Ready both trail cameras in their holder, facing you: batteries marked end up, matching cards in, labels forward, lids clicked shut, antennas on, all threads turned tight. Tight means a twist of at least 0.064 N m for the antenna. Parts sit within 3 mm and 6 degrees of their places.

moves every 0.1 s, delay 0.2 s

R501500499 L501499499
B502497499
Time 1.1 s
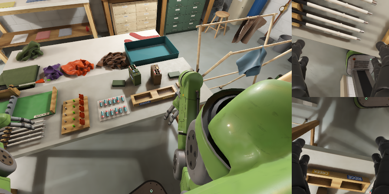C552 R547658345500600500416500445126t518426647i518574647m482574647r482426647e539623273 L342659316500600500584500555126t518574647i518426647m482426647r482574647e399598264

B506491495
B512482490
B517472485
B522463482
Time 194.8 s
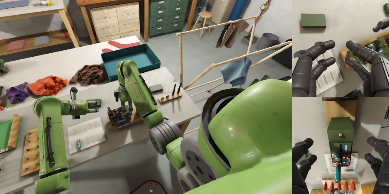C552 R471655353481598492540500408100t518442647i518558647m482558646r482442646e521618295 L431648345517584552598479501019t518517647i518482647m482483646r482517647e446610240

R456529483506500487500 L475536458483488504500
R459533484506500488500 L474537458484488504500
R473526489504500492500 L475537458484488504500
R489512495 L476536459484489504500
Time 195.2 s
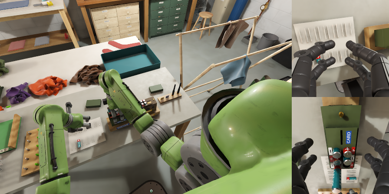C551 R458666349495600497540499408100t518442647i518558647m482558646r482442646e514618294 L420664327503595530596489525019t518517647i518482647m482483646r482517647e446613237

L483526469487492503500
L493511485
L500501496498499501500
hold
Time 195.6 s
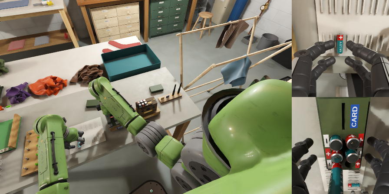C552 R454671347500600500540500408100t518442647i518558647m482558646r482442646e509619294 L411678311496599510592499539019t518517647i518482647m482483646r482517647e446614234

hold
hold
hold
R500500500
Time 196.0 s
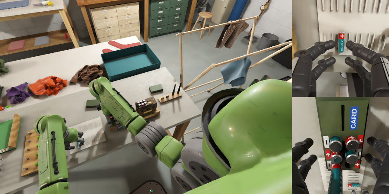C552 R454671347500600500540500408100t518442647i518558647m482558646r482442646e509619294 L411678311496599509592500540019t518517647i518482647m482483646r482517647e445614235

hold
hold
hold
R501503499 L496507511t500494500i500506500m500504500r500495500
R501507500 L492515521
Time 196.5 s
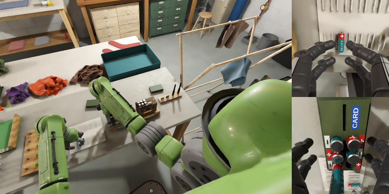C552 R454671347500600500540500408100t518442647i518558647m482558646r482442646e509619294 L411678311496599509592500540019t518517647i518482647m482483646r482517647e445614235

R500510500 L494517518501500500500t500494500i500506500m500504500r500495500
R500510500 L496515511i500504500m500505501r500496500
R502515498 L495508511t500497499i500505498m500504499r500495498
R502519498 L494502515t500493497i500509496m500508497r500491496
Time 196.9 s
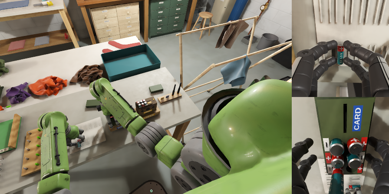C552 R453673348500600500540500408100t518442647i518558647m482558646r482442646e509620294 L408683318496600509592500540008t518512647i518487647m482486646r482513647e442615241

R503524498 L496500511t500499500i500501500m500502500r500498500
R503526499 Li500498501m500502500
R503521499 Lt500503501
R503515498
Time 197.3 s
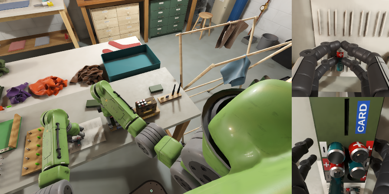C551 R453677349499600501540501408100t518442647i518558647m482558646r482442646e508622295 L406685323496599510592500540000t518507645i518493645m482489646r482510646e440615248

hold
Lm500503499
Lr500498500
hold
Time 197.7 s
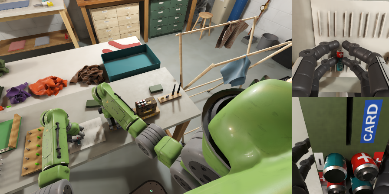C551 R453680348499600501540501408100t518442647i518558647m482558646r482442646e509623295 L406685323496599510592500540004t518510646i518490646m482489647r482511647e440615247

Lm500503499
hold
Lm500504499r500498499
hold
hold
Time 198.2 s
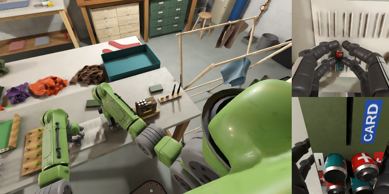C551 R453680348499600501540501408100t518442647i518558647m482558646r482442646e509623295 L406685323496599510592500540004t518510646i518490646m482489647r482511647e440615247

Lr500497499
R502504498 Lt500503500i500496500m500500499r500501499
R502484498 Lt500506500i500494500m500497499r500504499
R502462499e497494503 Lm500496499r500505499e500499500
R501447499 Lm500495500r500505500
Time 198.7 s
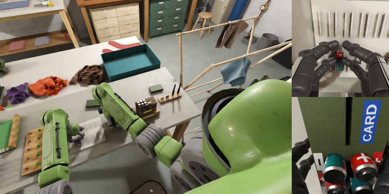C551 R453679348500600500540500408100t518442647i518558647m482558646r482442646e509623294 L406685323496599510592500540007t518512646i518489646m482489647r482511646e440615247

R500446499 L501499499
R495451505 L499501503r500501501
R488461514 L497504505
R478481527 L497503504
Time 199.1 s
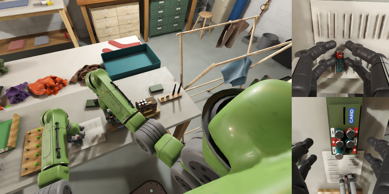C552 R453657348500600500540500408100t518442647i518558647m482558646r482442646e508616295 L406685323496599510592500540016t518516646i518484646m482484646r482516646e440614246

R473497533
R482502522 L500501501
hold
Lm500500501
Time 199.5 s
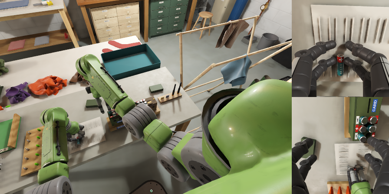C552 R444651359501600499540499408100t518442647i518558647m482558646r482442646e498606305 L405686325496599510592500540016t518516646i518484646m482484646r482515646e439614248

Lr500502501
hold
hold
R499501500 Lm500499500
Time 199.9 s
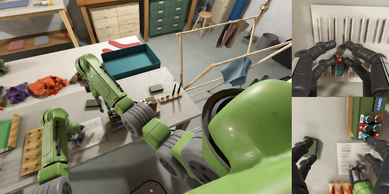C552 R444650360500600500540500408100t518442647i518558647m482558646r482442646e497606307 L405686325496599510592500540016t518516646i518484646m482484647r482515646e439614248

R500501500
hold
Lr500502501
Lm500499501
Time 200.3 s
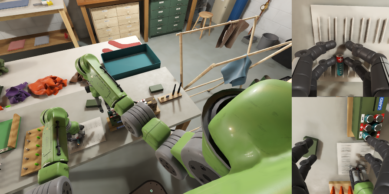C552 R444651360500600500540500408100t518442647i518558647m482558646r482442646e497606307 L405686325496599510592500540016t518516646i518484646m482485646r482515646e439614248

Lr500501501
R500504499 Lt500498500i500502500m500501500r500499500
R500510499 Lt500496499i500505498m500505498r500495498
R501513499 Lt500494498i500509497m500508497r500491497
R501515499 Lt500495498m500508497
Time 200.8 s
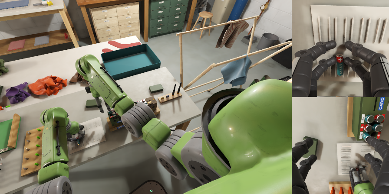C552 R443652360500600500540500408100t518442647i518558647m482558646r482442646e497606307 L405686325496599510592500540014t518515646i518485646m482485646r482515647e439614248

R502521498
R502525498i500495502
R502524498i500494503
Ri500492504
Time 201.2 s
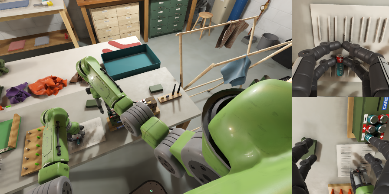C551 R443656360501600498540498408105t518442647i518563644m482558646r482442646e496607308 L405686325496599510592500540001t518510644i518493644m482487646r482513646e439614249

R506501497i500489505
R510481496503500504500i500487506
R525479495502500507500i500490504
R546492491499500511500i500498501
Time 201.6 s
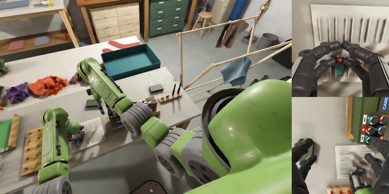C551 R444656359502600497540497408101t518442647i518559646m482558646r482442646e496607308 L405686325496599510592500540000t518510644i518493644m482487645r482513646e439614249

R559506487496500512500i500503499 L506485501502501500500
R562510486495500512500i500505498 L512462506505503499500
R546508489496500509500e526511487 L519450515510506498500e506492493
R520504494 L526454522515509496500
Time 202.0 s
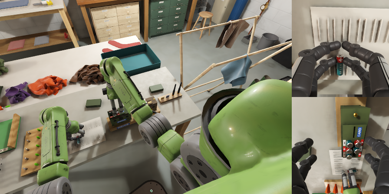C552 R463654355486599494540500408097t518442647i518555648m482558646r482442646e512614300 L406681325497599512592499539000t518510644i518493644m482487645r482513646e440613248

R504501498 L529458526517511495500
L530459527517512495500
L531459527518512495500
L533459526519512495500
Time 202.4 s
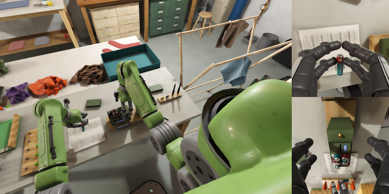C551 R471655354480598492540500408100t518442647i518558647m482558646r482442646e521618295 L418661337505594534596487524000t518509644i518493644m482487645r482513646e442611244

L532463521521513494500
L528473512523515494500
L522484504525516493500
L517493497526516493500
